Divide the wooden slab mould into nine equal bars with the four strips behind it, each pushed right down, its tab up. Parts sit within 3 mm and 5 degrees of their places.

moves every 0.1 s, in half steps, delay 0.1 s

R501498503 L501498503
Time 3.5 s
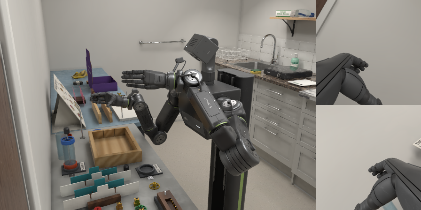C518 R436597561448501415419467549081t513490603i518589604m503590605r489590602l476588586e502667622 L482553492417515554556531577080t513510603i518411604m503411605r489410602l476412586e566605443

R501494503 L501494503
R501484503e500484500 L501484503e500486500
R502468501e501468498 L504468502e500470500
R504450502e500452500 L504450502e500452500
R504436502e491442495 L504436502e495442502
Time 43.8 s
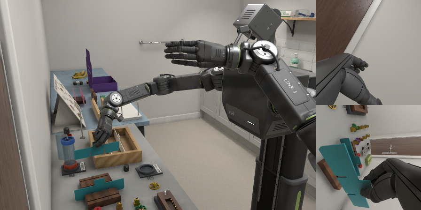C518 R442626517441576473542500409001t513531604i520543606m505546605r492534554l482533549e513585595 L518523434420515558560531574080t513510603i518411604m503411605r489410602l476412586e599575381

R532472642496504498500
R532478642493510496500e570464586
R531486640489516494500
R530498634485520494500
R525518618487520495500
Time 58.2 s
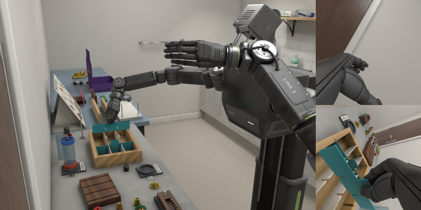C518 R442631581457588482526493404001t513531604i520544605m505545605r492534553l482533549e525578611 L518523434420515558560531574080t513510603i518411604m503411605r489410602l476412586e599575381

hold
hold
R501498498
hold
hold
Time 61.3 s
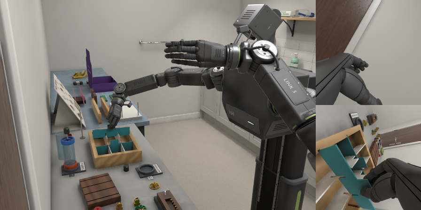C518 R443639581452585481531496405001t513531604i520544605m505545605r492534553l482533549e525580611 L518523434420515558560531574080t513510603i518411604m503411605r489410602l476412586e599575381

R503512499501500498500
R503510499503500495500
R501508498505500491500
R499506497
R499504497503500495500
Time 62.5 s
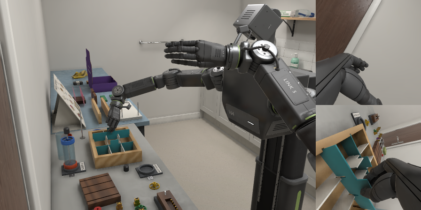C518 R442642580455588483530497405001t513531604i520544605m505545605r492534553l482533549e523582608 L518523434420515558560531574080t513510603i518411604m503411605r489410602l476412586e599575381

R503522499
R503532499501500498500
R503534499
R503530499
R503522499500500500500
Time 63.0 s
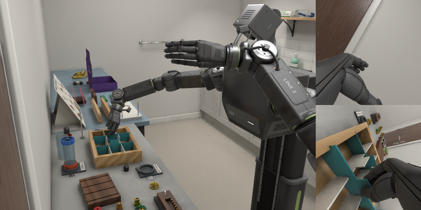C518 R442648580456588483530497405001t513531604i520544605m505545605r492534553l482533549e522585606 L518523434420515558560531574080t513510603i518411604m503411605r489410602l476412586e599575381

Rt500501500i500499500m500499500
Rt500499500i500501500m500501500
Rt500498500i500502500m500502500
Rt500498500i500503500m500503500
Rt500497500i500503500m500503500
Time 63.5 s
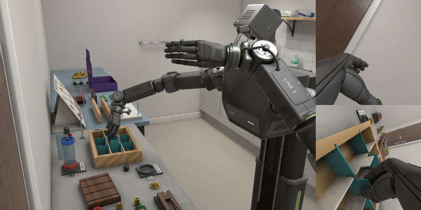C518 R443650580456588483530497405003t512530604i520545605m505546605r492534553l482533549e521586605 L518523434420515558560531574080t513510603i518411604m503411605r489410602l476412586e599575381

Rt500494500i500508500m500507500r500500501l500500501
Rt500496500m500507500
Rt500497500i500506500r500500502
hold
hold
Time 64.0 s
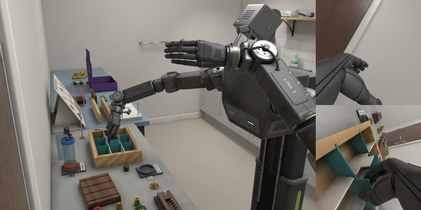C518 R443650580456588483530497405017t512525604i520554605m505554605r492534555l482533550e521586605 L518523434420515558560531574080t513510603i518411604m503411605r489410602l476412586e599575381

hold
R503496499
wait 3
R503468499t500497500i500503500m500503500
R505436498t500491500i500508500m500508500
R518398492t500486500i500514500m500513500
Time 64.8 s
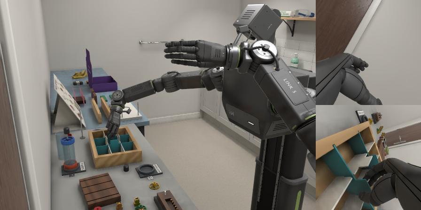C518 R442647580456588483530497405020t512523604i520556605m505556605r492534555l482533550e522585606 L518523434420515558560531574080t513510603i518411604m503411605r489410602l476412586e599575381

R534378487t500485500i500515500m500515500
R549372481
R554376479
R553392478
R544410483
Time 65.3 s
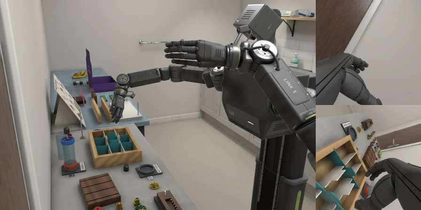C518 R451621577456588484530498405052t512507604i520572605m505572605r492534555l482533550e533573617 L518523434420515558560531574080t513510603i518411604m503411605r489410602l476412586e599575381

R529442488
R515470492
hold
hold
R503498499
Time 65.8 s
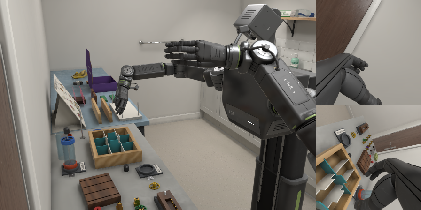C518 R454614576456588483530497405052t512507604i520572605m505572605r492534555l482533550e536571619 L518523434420515558560531574080t513510603i518411604m503411605r489410602l476412586e599575381

hold
hold
hold
hold
hold
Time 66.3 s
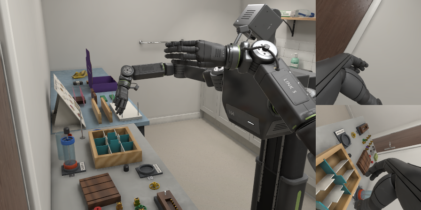C518 R454614576456588483530497405052t512507604i520572605m505572605r492534555l482533550e536571619 L518523434420515558560531574080t513510603i518411604m503411605r489410602l476412586e599575381

hold
hold
hold
hold
hold
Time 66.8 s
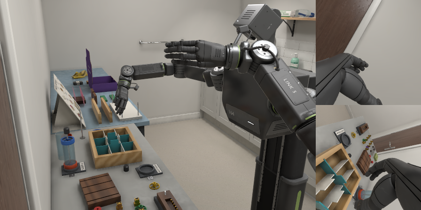C518 R454614576456588483530497405052t512507604i520572605m505572605r492534555l482533550e536571619 L518523434420515558560531574080t513510603i518411604m503411605r489410602l476412586e599575381

done
